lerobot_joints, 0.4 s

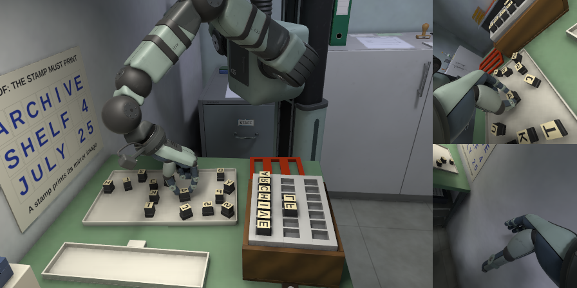R joints 170 41 89 142 80 -41 14, 283 -140 250, 0 0 -100, 100 0 0, 81, tips 13 -10 103, 18 89 104, 3 90 105, -11 90 102. L joints 130 4 -13 86 29 -77 131, 429 368 32, 1 0 -100, 99 -15 1, 6, tips 13 -26 104, 13 -52 105, 5 -37 57, -8 -34 51. Torso joints 605. Base. Camera 547 906 425, -30 -83 -47, -93 37 -5
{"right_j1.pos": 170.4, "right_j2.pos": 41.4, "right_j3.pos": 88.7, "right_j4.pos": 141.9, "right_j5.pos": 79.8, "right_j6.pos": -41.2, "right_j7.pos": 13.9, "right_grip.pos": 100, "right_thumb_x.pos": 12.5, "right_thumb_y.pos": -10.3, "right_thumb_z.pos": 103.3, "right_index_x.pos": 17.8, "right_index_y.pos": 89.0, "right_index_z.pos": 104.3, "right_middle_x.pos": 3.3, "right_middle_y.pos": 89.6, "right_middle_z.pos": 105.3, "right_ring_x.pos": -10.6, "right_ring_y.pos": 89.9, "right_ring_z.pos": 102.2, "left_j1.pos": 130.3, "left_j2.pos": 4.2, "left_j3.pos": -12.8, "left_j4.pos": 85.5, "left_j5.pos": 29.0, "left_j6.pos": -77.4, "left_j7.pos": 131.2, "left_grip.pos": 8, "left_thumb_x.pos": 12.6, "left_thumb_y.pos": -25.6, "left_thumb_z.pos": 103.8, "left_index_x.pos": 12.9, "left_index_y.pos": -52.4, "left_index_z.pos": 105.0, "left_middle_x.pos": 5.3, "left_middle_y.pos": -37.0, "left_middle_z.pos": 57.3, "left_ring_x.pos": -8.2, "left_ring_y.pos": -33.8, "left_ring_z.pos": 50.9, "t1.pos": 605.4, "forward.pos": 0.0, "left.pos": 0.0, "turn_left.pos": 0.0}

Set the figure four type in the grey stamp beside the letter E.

{"right_j1.pos": 170.4, "right_j2.pos": 41.5, "right_j3.pos": 88.7, "right_j4.pos": 142.0, "right_j5.pos": 79.8, "right_j6.pos": -41.3, "right_j7.pos": 14.0, "right_grip.pos": 100, "right_thumb_x.pos": 12.5, "right_thumb_y.pos": -10.3, "right_thumb_z.pos": 103.3, "right_index_x.pos": 17.8, "right_index_y.pos": 89.0, "right_index_z.pos": 104.3, "right_middle_x.pos": 3.3, "right_middle_y.pos": 89.6, "right_middle_z.pos": 105.3, "right_ring_x.pos": -10.6, "right_ring_y.pos": 89.9, "right_ring_z.pos": 102.2, "left_j1.pos": 136.4, "left_j2.pos": -3.5, "left_j3.pos": -21.5, "left_j4.pos": 88.3, "left_j5.pos": 25.8, "left_j6.pos": -80.3, "left_j7.pos": 118.7, "left_grip.pos": 0, "left_thumb_x.pos": 13.6, "left_thumb_y.pos": -35.6, "left_thumb_z.pos": 101.8, "left_index_x.pos": 14.8, "left_index_y.pos": -42.4, "left_index_z.pos": 102.0, "left_middle_x.pos": 5.3, "left_middle_y.pos": -37.0, "left_middle_z.pos": 54.3, "left_ring_x.pos": -8.2, "left_ring_y.pos": -34.8, "left_ring_z.pos": 47.7, "t1.pos": 605.5, "forward.pos": -0.1, "left.pos": 0.0, "turn_left.pos": 0.0}
